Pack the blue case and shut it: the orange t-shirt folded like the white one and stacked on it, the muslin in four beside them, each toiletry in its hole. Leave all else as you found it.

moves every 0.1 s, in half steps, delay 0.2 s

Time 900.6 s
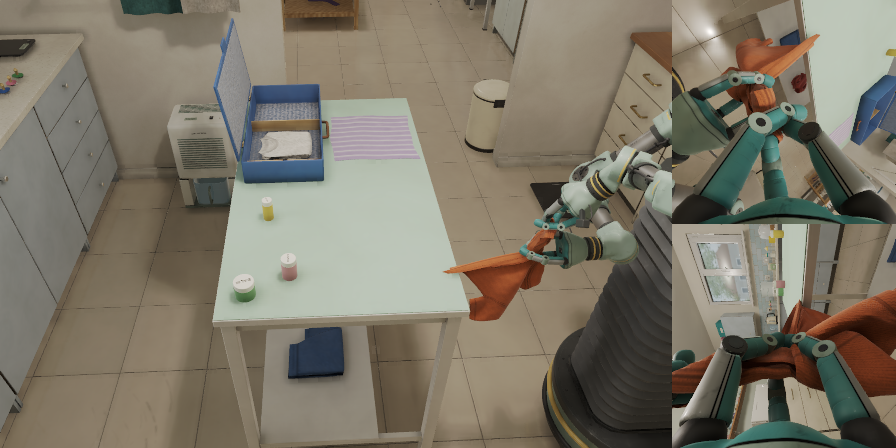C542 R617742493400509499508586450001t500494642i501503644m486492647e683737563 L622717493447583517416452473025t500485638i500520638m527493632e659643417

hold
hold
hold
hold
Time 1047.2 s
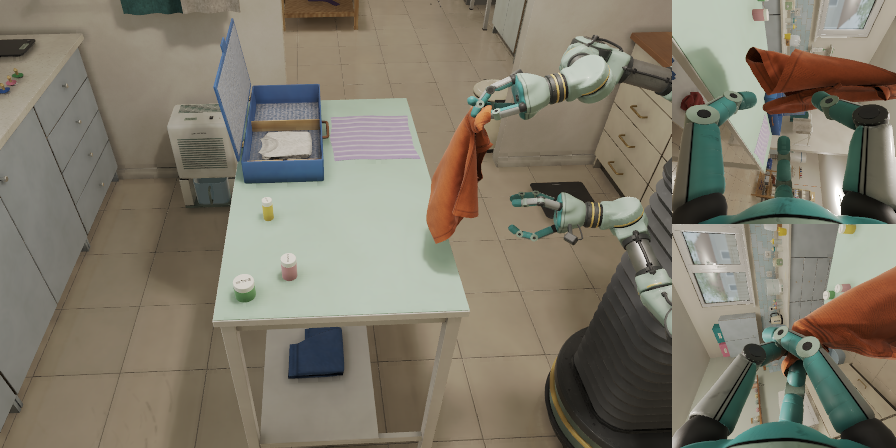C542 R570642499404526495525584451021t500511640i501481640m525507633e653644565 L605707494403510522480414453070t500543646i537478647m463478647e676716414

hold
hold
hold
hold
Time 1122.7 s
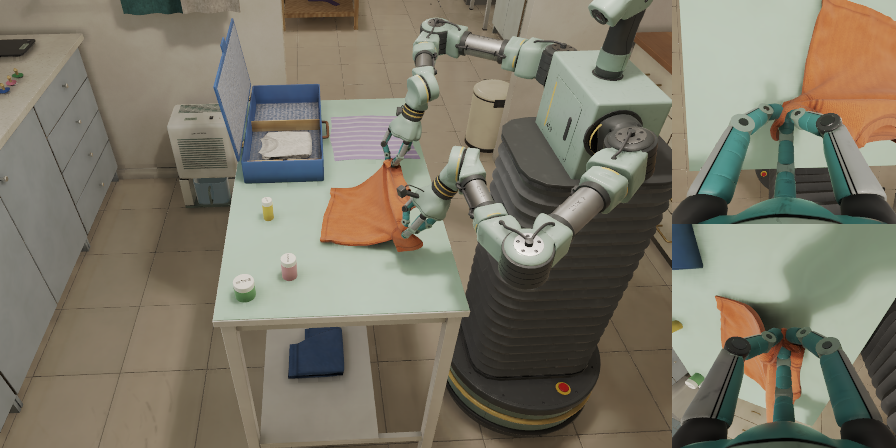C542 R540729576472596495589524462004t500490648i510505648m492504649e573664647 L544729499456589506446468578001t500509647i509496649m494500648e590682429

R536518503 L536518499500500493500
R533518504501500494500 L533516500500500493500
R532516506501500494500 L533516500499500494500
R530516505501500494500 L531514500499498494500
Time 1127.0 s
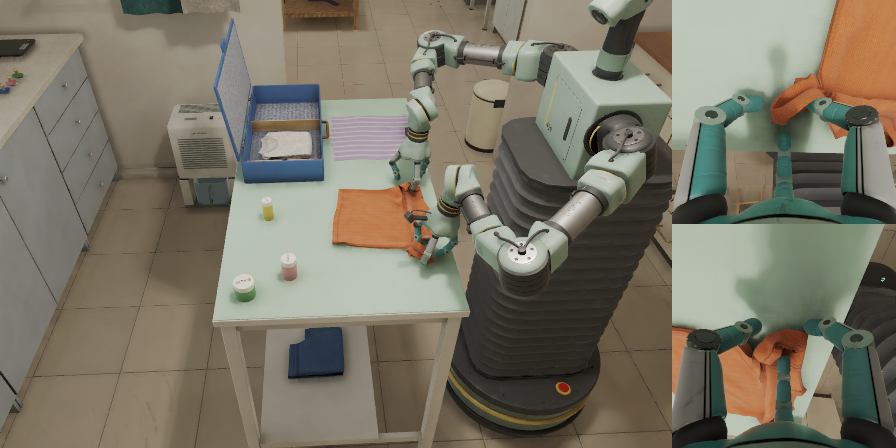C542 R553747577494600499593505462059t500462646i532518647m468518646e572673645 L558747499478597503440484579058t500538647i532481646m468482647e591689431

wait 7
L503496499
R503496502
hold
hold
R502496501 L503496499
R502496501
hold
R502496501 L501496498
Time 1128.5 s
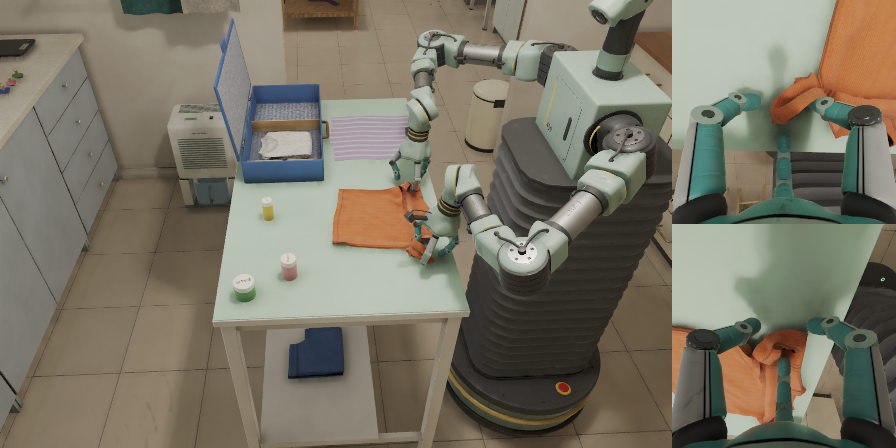C542 R554747578494600499593505462061t500462647i533519647m467519647e573672645 L558746499478597503440484579061t500538647i533481646m467481647e591689430

R501494503 L502494497
R502488504 L502488497
R501482506 L503482495
R503474507 L503474495
R502466508 L503466492
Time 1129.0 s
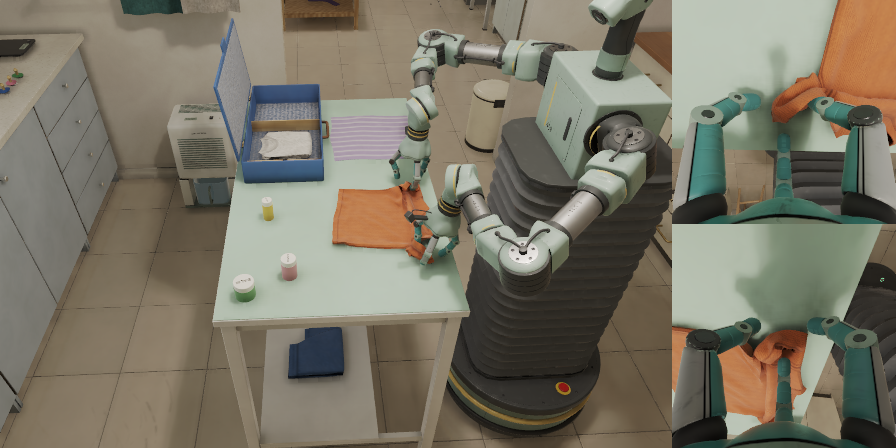C542 R553746578494600499593505462061t500462647i533519647m467519647e573672645 L558746499478597503440484579061t500538647i533481646m467481647e591689430

R502460508 L503460492
R502456508 L501456491
R502454508 L503454492
R502454508 L501452494500496500500
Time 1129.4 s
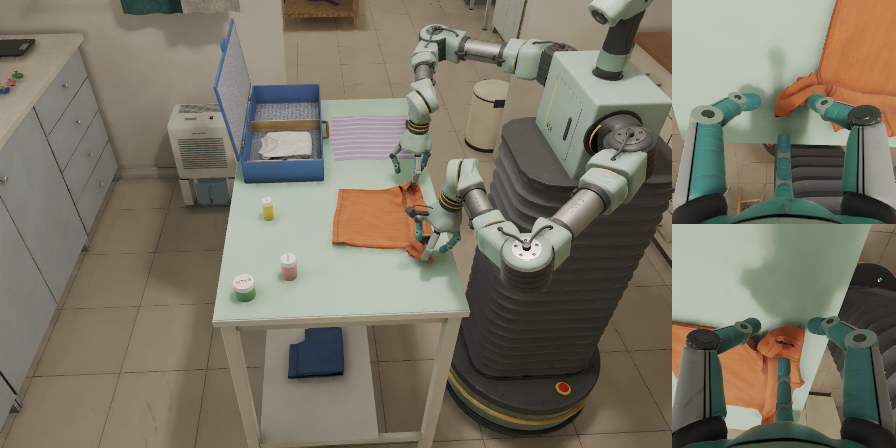C542 R553741579494600499593505462061t500462647i533519647m467519647e573669647 L558741497478597503440484579061t500538647i533481646m467481647e591685429

R501452506499500502500 L503452495503484499500
R500452504500500504500 L500452496504474498500
R498450503499500506500 L498450496508464495500
R496448502499500509500 L495448497508462495500
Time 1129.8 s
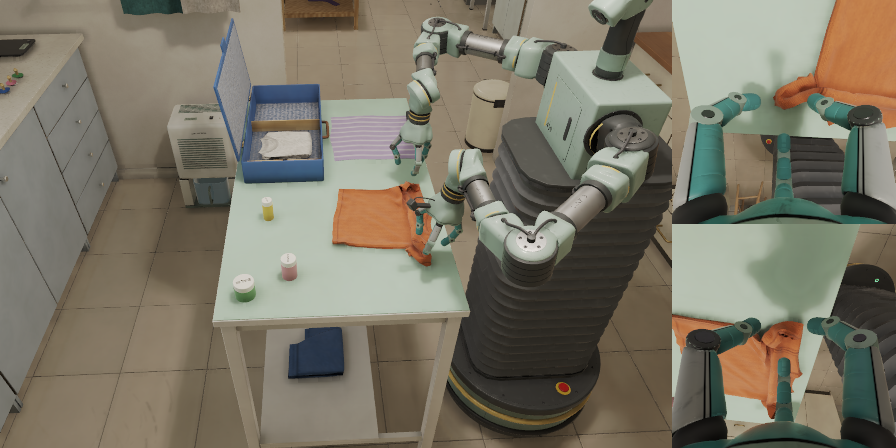C542 R553733580494600499593505462061t500462647i533519647m467519647e574664648 L558733496478597503437484576061t500538647i533481646m467481647e591679428

R494448501499500509500 L494446499508462495500
R493446500 L494446499508464495500
R493448500499500506500 L491448499507466497500
R492448502499500506500 L489448498507468497500
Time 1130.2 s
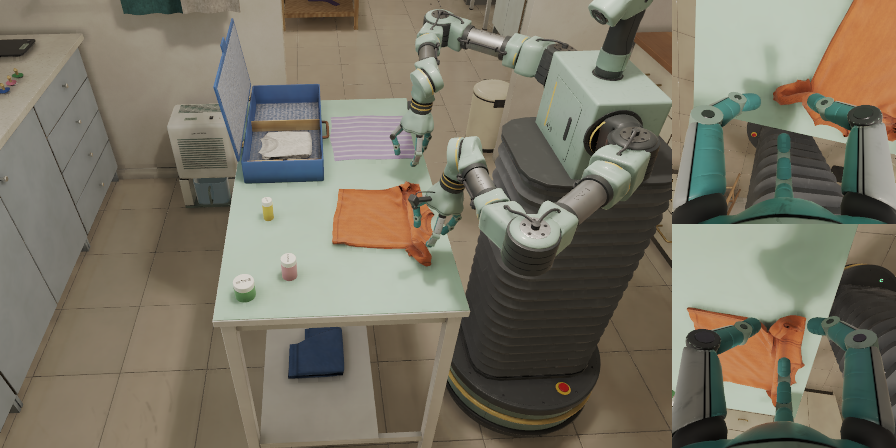C542 R552725581489599498592509462061t500462647i533519647m467519647e575658649 L557725496480598502422482560061t500538647i533481646m467481647e589672427

R492450502499500506500 L491450499505470496500
R492452502500500507500 L491452499505472496500
R493454500 L491456499504474498500
R494458499500500504500 L491458499504476498500
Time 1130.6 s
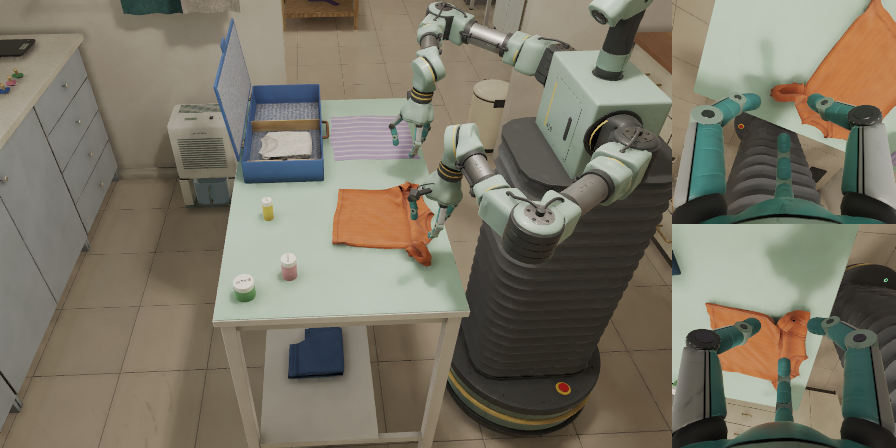C542 R550717581486599498592512462061t500462647i533519647m467519647e576653650 L555717495481598502412482544061t500538647i533481646m467481647e589664428

R494462499500500504500 L493462500504480498500
R496468500 L496466500504484498500
R497478501 L498478499503490499500
L500488500
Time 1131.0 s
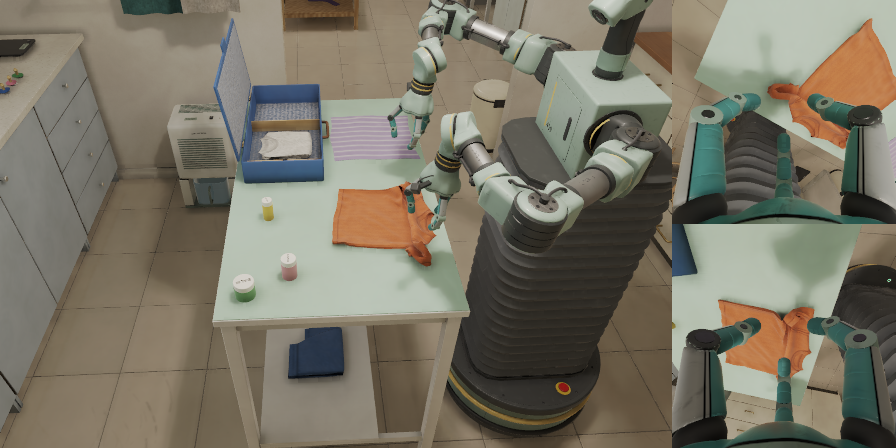C542 R549711581483599498591515462061t500462647i533519647m467519647e577649650 L553711495483598502407483532061t500538647i533481646m467481647e588658429

hold
hold
hold
B504499500
B513498500
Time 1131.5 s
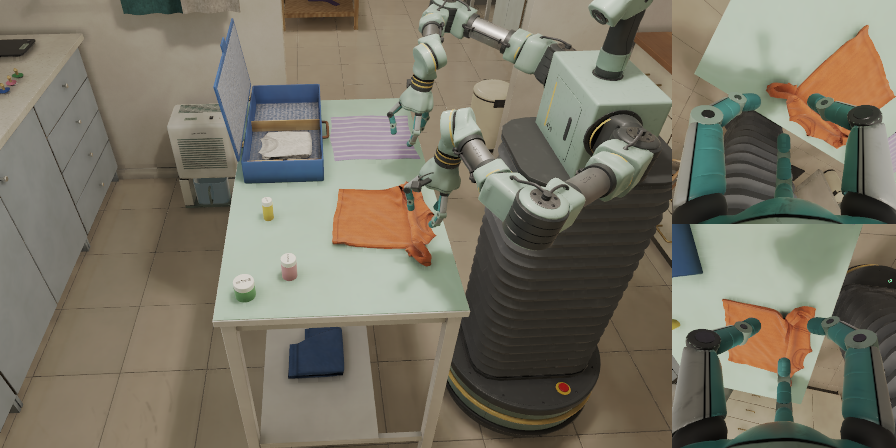C542 R548709581483598498591515462061t500462647i533519647m467519647e577647650 L553709495483598502406483529061t500538647i533481646m467481647e588656429

B525497500
B535496500
B542495500
B545495501
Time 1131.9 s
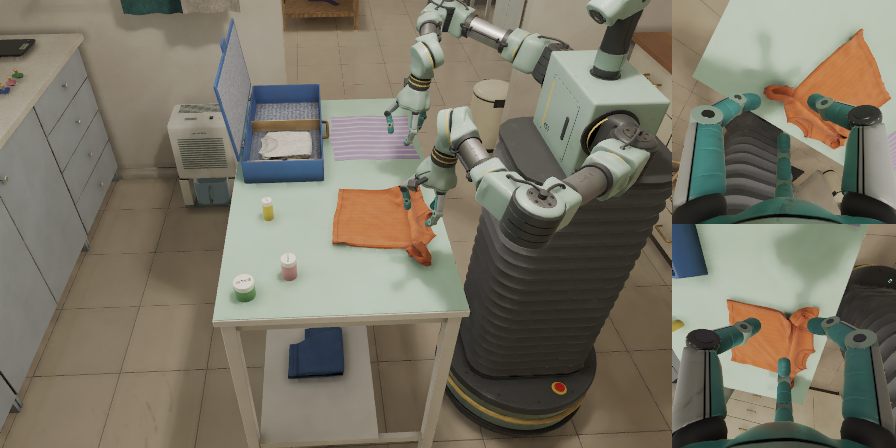C542 R545709581482598498591516462061t500462647i533519647m467519647e572647650 L549709496482598502406482529061t500538647i533481646m467481647e583657429

B544495501
B538495500
B529496500
B518498500
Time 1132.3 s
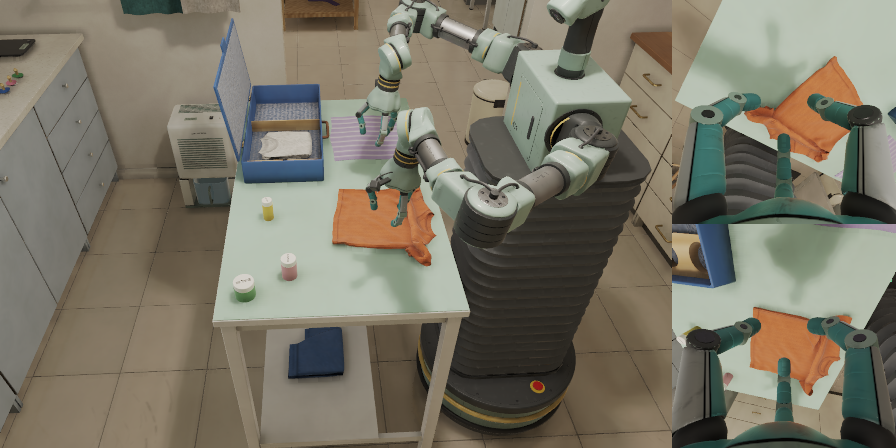C542 R524710582483599498592515462061t500462647i533519647m467519647e554647651 L528710497483599502406483529061t500538647i533481646m467481647e565657430

R510494499
hold
hold
hold
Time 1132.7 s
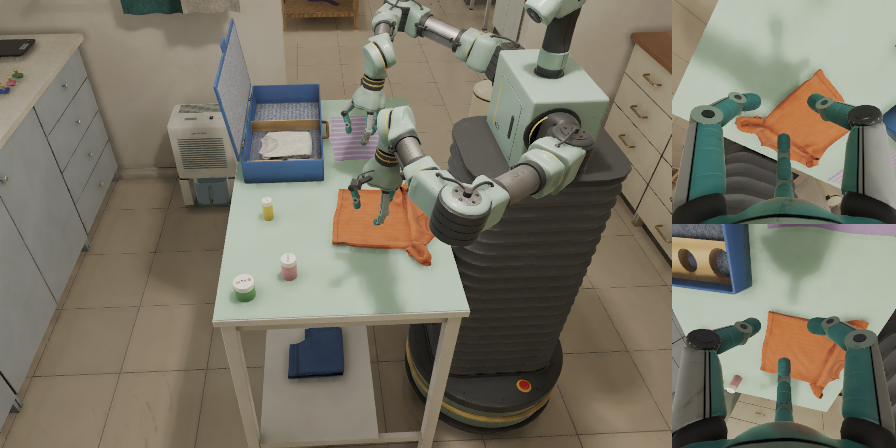C542 R516710583483599498591515462061t500462647i533519647m467519647e546647652 L520709497483599502406483529061t500538647i533481646m467481647e557656430

hold
hold
hold
L504496500
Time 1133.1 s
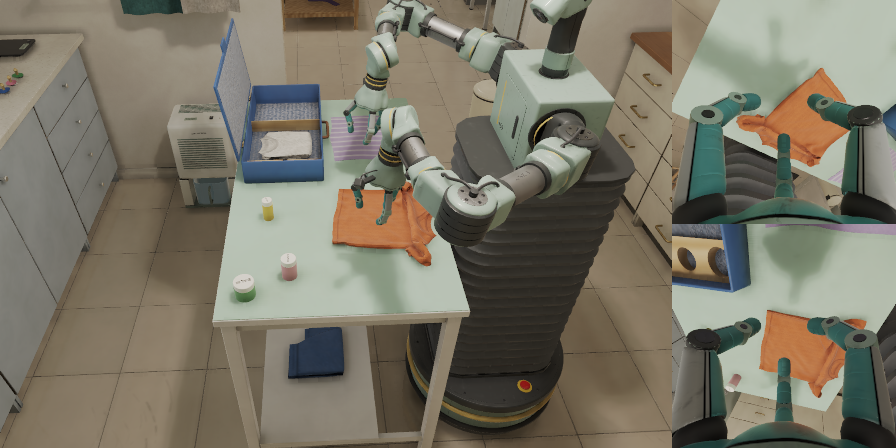C542 R517709583483598498591515462061t500462647i533519647m467519647e546647652 L522709497483598502406483529061t500538647i533481646m467481647e557657431

hold
hold
hold
hold
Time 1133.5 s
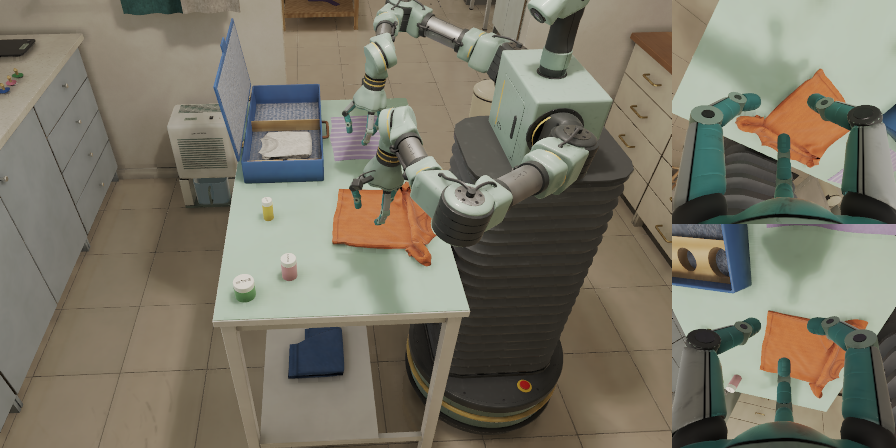C542 R517709583483598498591515462061t500462647i533519647m467519647e546647652 L521709497483598502406483529061t500538647i533481646m467481647e557656431

R498506496 L495506504501492498500
R495514492499502497500 L489514510501484498500
R491524488500502496500 L483524515502474497500
R486530484500504496500 L477530521502468497500
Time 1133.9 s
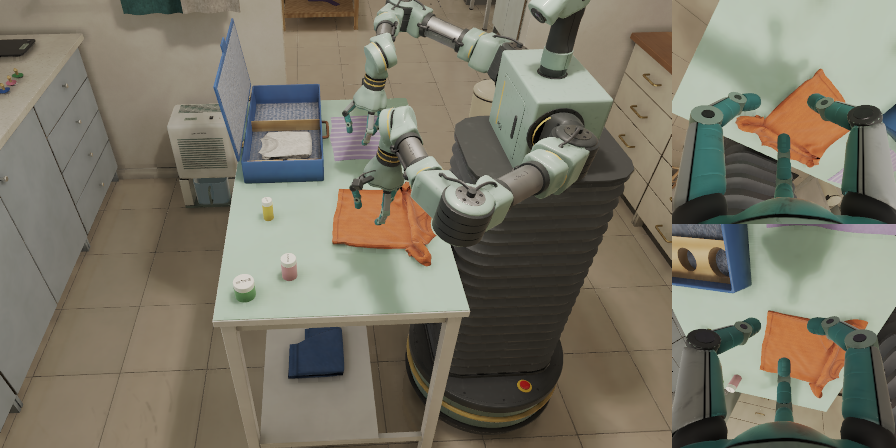C542 R516709583483598498591515462061t500462647i533519647m467519647e545647652 L521709497483598502406483528061t500538647i533481646m467481647e557656431

R483536482501504494500 L472536523503464495500
R481540481501504494500 L468540525504460493500
R480542478500504493500 L467542527504456493500
R480544478500504493500 L466546528503454492500
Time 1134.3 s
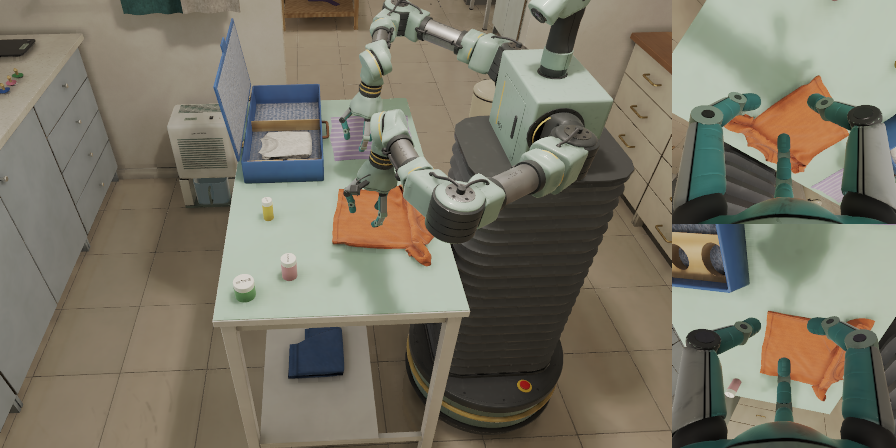C542 R514714580486599498591513461061t500462647i533519647m467519647e543650649 L517714500485599501402485512061t500538647i533481646m467481647e553658435

R480546478500504493500 L465546530503452492500
R480548478501504494500 L463546529504452493500
R479546477501504494500 L464546527504452493500
R480544478501506494500 L467544527503454495500
